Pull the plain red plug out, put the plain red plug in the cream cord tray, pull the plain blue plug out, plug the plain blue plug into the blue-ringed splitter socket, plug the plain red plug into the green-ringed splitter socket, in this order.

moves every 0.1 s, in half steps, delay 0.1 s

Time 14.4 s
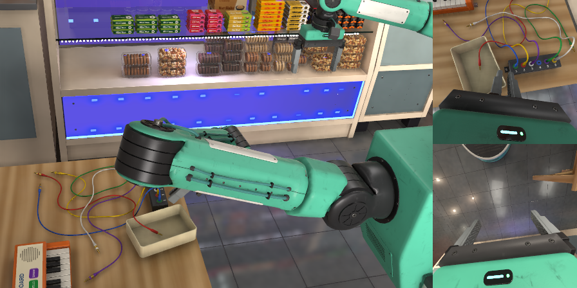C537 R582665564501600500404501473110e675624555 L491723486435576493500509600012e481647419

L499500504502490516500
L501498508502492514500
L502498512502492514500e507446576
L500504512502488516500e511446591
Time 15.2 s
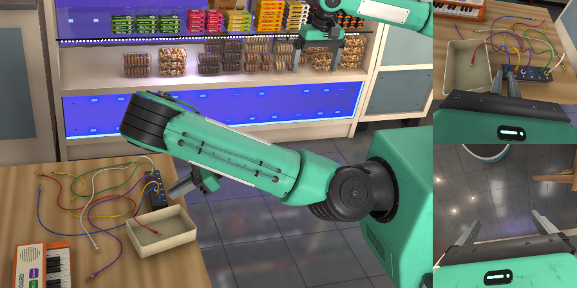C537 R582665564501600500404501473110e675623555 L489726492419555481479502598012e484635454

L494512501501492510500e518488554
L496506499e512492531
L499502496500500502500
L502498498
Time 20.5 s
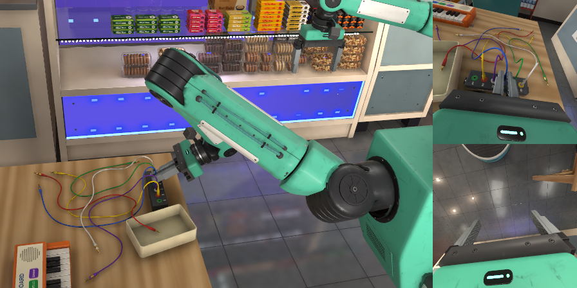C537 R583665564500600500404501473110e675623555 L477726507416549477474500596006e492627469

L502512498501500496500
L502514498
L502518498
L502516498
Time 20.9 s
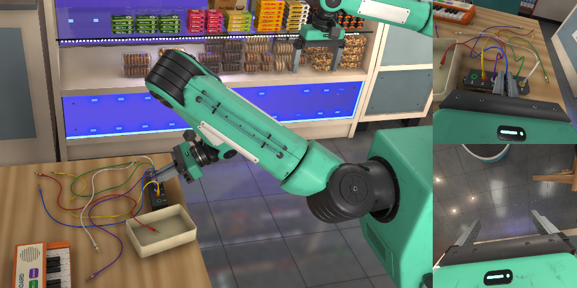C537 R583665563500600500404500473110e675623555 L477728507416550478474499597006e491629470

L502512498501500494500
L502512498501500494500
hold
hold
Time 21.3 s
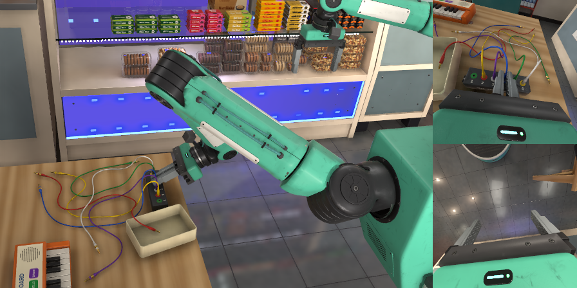C537 R583665563500600500404500473110e675623555 L477728507416550477474500596006e491629470

L502504498500500498500
L502498498500500500510
L502498498500500500505
L502496498
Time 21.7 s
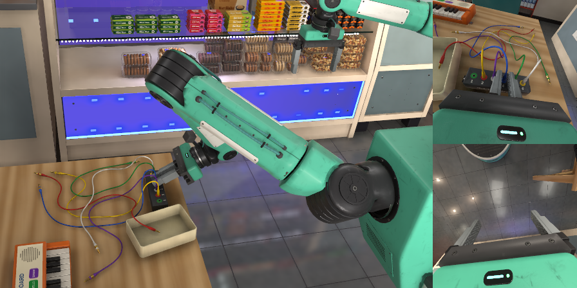C537 R582665564501600500404501473110e675624555 L477729507416549477474500597012e492628470

hold
L506496499
L512496502
L521494503
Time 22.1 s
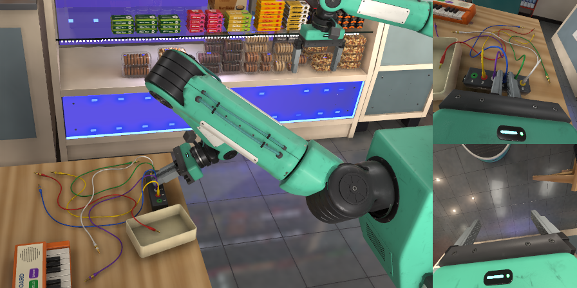C537 R582665564501600500404501473110e675623555 L478728507416550477474500596011e492628471

L531490504499500496500
L541486502501502492500
L541478492505506481500
L533472479508508473500
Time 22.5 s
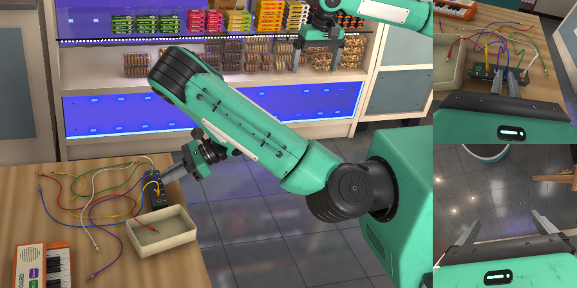C537 R582665564501600500404501473110e675623555 L485725507420556480476500597011e492626468

L516476459508510469500e463502372
L505484449507510467500e457526345
L501490453508508471500e462550352
L500492462507508477500e476558378
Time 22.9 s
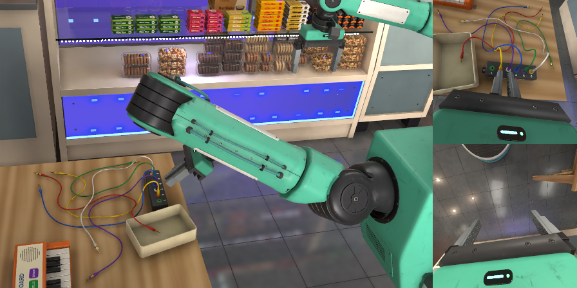C537 R582665563501600500404501473110e675623555 L487722498435575489483499598011e484631436

L501494467503506481500e490538404
L501492467503506481505e507504422
L499494466503506481500e521462438
L495494462505506481500e533438447
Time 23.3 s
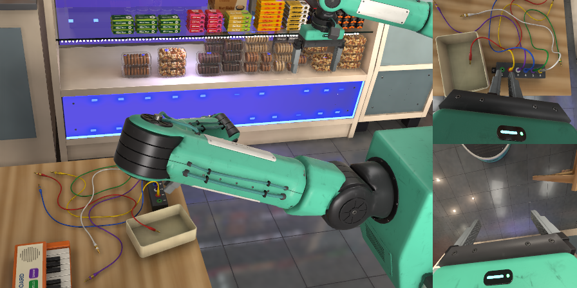C537 R582665564501600500404501473110e675624555 L487722491446584495488498599016e485632418

L492494459505506479500e540434444
L484494448506508473500
L477496437507510467500
L474494431507510465500
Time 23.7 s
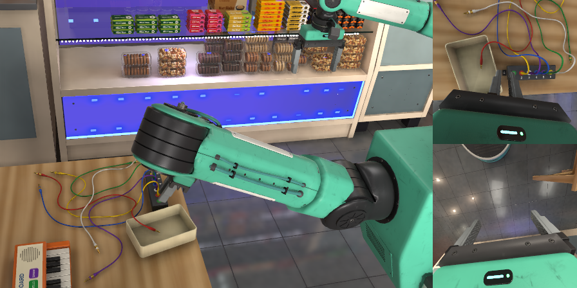C537 R582665564501600500404501473110e675624555 L483721480464593502493495600016e497616403

L476498433507510465500
L482514448508510469500
L488530461508510471500
L497536476507508477500
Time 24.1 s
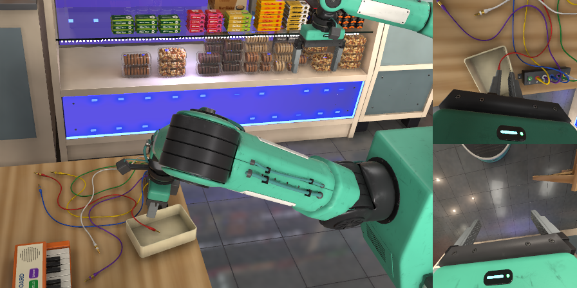C537 R582665564500600500404500473110e675624555 L479724469489599510499490599016e505614391

L502530488504504485500
L505516495501502494500
hold
hold
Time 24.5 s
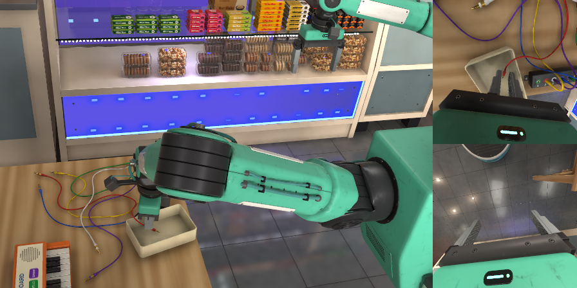C537 R582665564501600500404501473110e675624555 L479729467496599512500488599016e503617390

hold
L502506498
L502514498498498498500
L502520500
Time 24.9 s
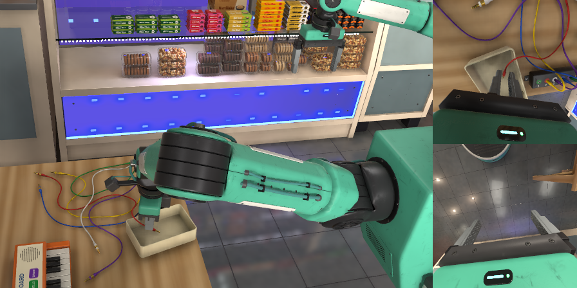C537 R582665564501600500404501473110e675624555 L479731467496599511499489599016e502618391

L500522502500498500500
L502518502
L502512500
L502506498
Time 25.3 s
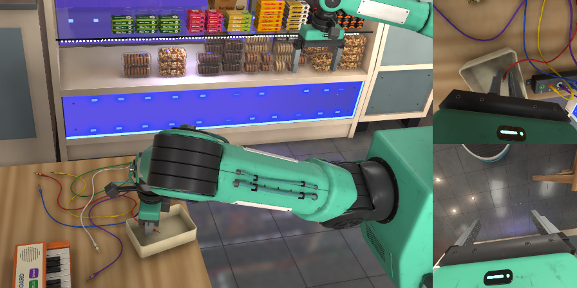C537 R582665564501600500404501473110e675624555 L479735468496599511499489599016e500620392

hold
hold
L502496500500500500484
hold
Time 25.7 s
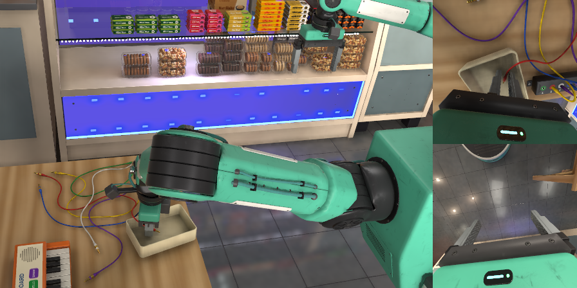C537 R582665564501600500404501473110e675624555 L479735468496599511499489599006e500620393

hold
L502498498
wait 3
L502488500500500502500
L502476500499498504500
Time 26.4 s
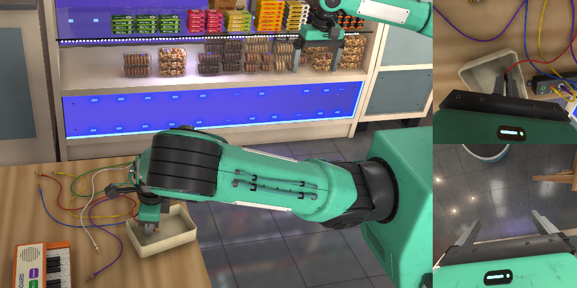C537 R582665564501600500404501473110e675624555 L479735468496599511499489599006e500620392

L505456503498496512500
L507438509495494521500
L510436517494492527500
L513444522492490531500
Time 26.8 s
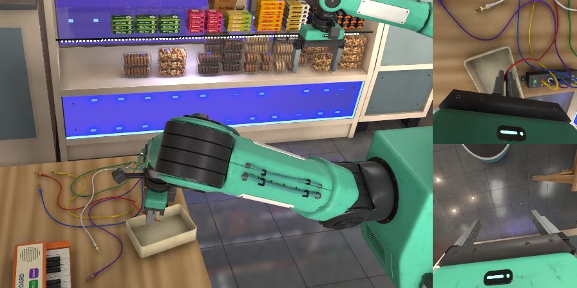C537 R583665564501600500404501473110e675624555 L480723470481598507496492600006e504612393

L514456528491490536500
L514466530491490536500
L514474530491490536500
L514480528493490535500
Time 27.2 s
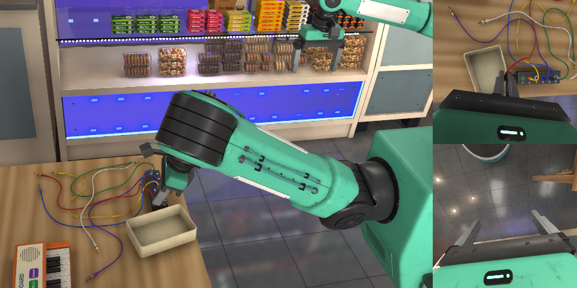C537 R582665564501600500404501473110e675624555 L482716476456590498489497599006e501610404

L512486529493490535500
L512492527493490535500
L512494527491490538500
L510494527491490536500
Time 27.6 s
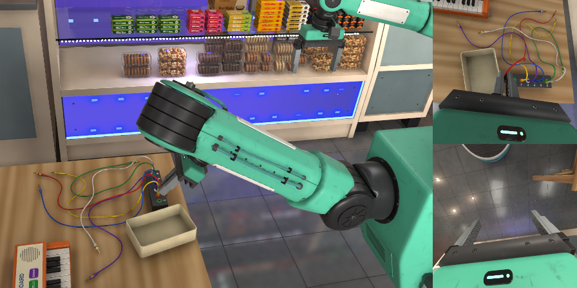C537 R582665564501600500404501473110e675624555 L485713483434574489482500598006e492616421

L508496527491490536500e469536608
L506500525493490533500e484526615
L498512527494492527500e498516613
L489524524495494521500e504516598
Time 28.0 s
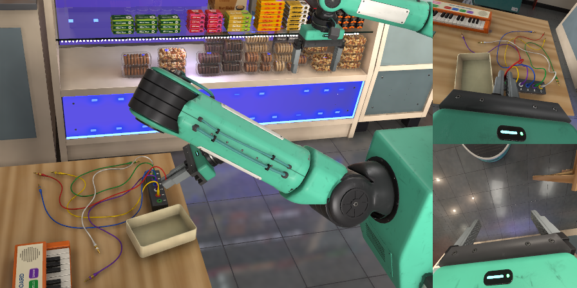C537 R582665564501600500404501473110e675623555 L485714489420556479475500597006e488622444

L484534512498496512500e502524566
L482538503e497526533
L487530496500500502500
L495518495
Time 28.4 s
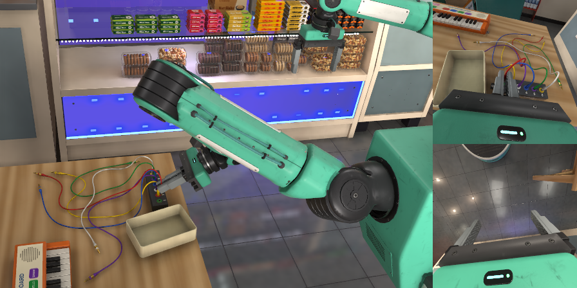C537 R582665564501600500404501473110e675624555 L481722491417550477473500596006e488626454

L502506498
L502500500
hold
hold
L502498498
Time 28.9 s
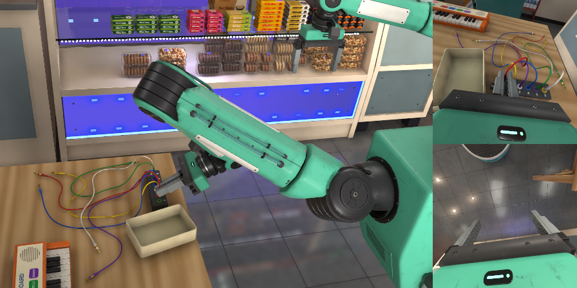C537 R582665564501600500404501473110e675624555 L481723491417550477473500596006e488627455

L502500498
L500504498502502498500
L500506498
L502508498
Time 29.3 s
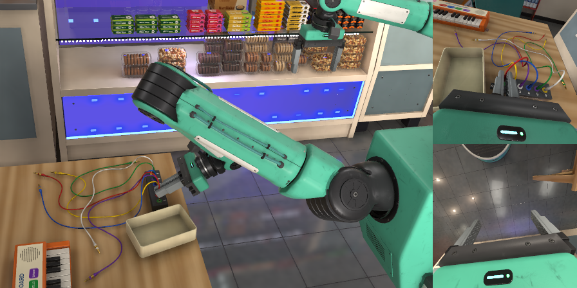C537 R582665564501600500404501473110e675624555 L481724491417551478474500597006e487628454

L504508497
L504508499
L502510498
L502512498
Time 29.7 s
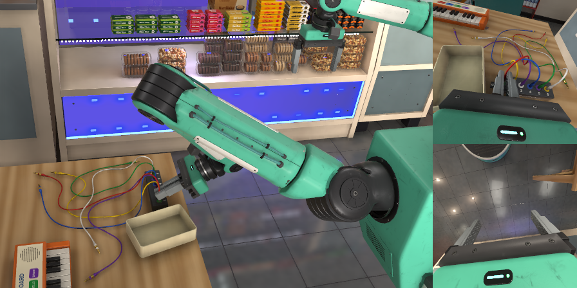C537 R583665564500600500404500473110e675624555 L481727491417551478474500597006e487629456

L502512498
L502514498499500496500
L502516498
L502518498501500494500
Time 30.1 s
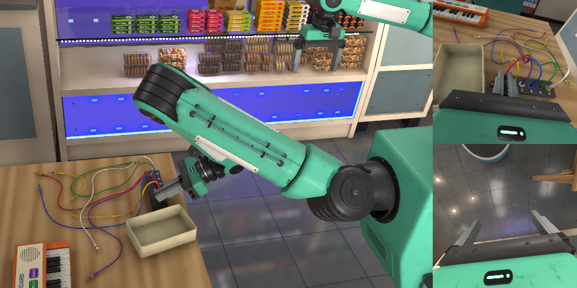C537 R583665563500600500404500473110e675624555 L481728491417550478474500597006e487630457

L502516498
hold
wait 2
L502504498499500496500
L502500498500500498510
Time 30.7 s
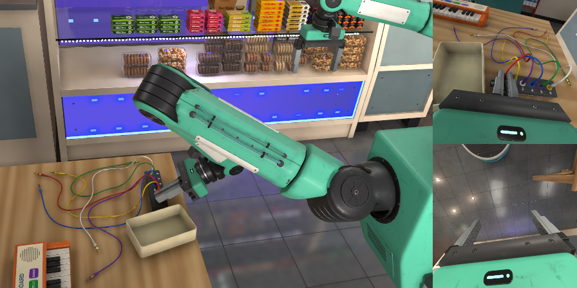C537 R583665563500600500404500473110e675624555 L481728491417551478474500597006e487630457

L502498498500500500505
hold
hold
hold
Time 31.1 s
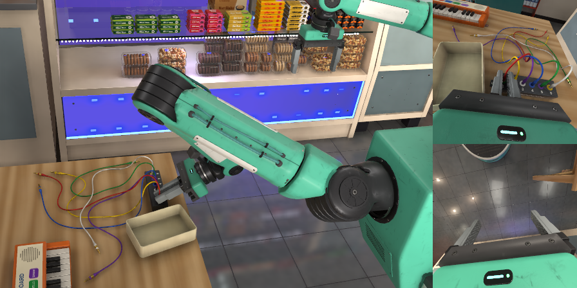C537 R582665564501600500404501473110e675624555 L481728491417551478474500597011e487630457

L510496501
L516496502
L529490506
L538484511
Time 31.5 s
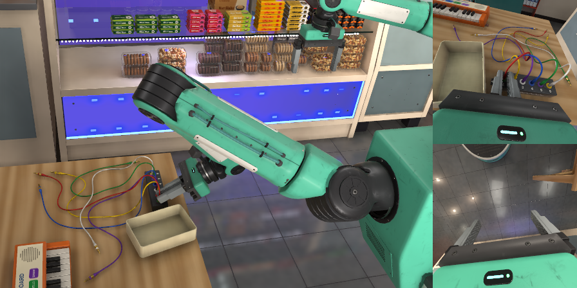C537 R582665564501600500404501473110e675624555 L483728491417551478474500597011e488630460

L544470514
L547456515500500500534
L547444519
L545440520
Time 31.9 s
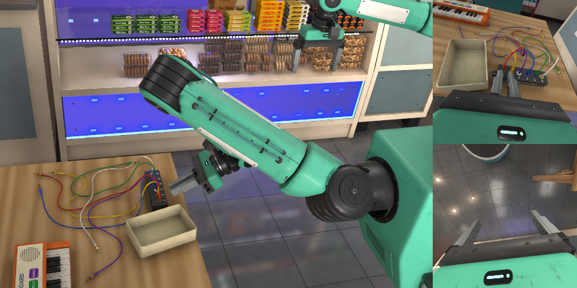C537 R582665564501600500404501473110e675624555 L492721495417551478474500597027e491625464

L537450515
L523466509
L512484502
hold
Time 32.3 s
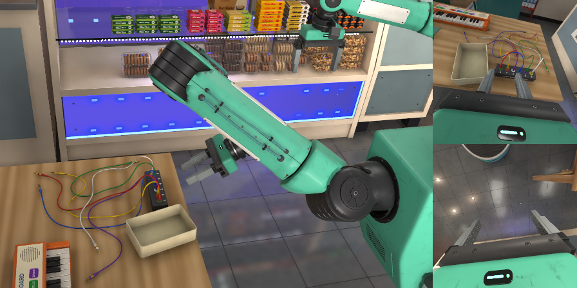C537 R582665564501600500404501473110e675624555 L499712498417551478474500597045e494620465

L502498500
hold
hold
hold
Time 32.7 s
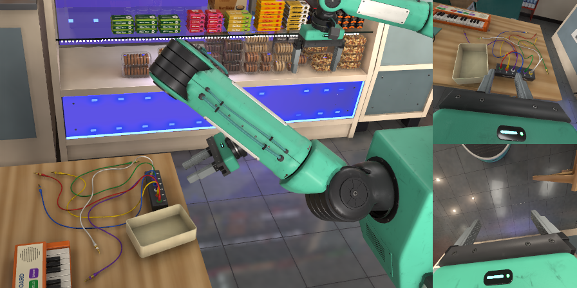C537 R582665564501600500404501473110e675624555 L499712498417551478474500597045e494620466

hold
hold
hold
hold
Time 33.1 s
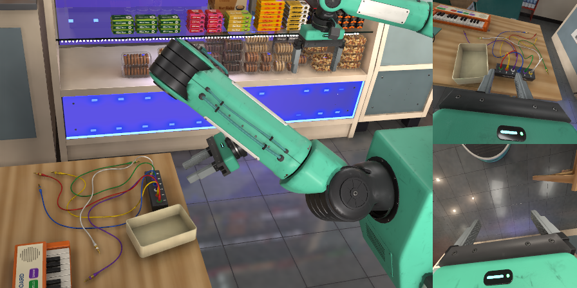C537 R582665564501600500404501473110e675624555 L499712498417551478474500597045e494620466

done
